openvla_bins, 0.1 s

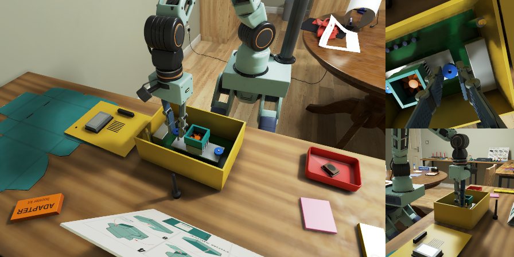R -48 -1 657, 4 71 70, -86 -34 39, 25. Base. Camera 545, -4 -71 -71

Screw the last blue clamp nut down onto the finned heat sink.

128 128 128 128 128 128 0 128 128 128
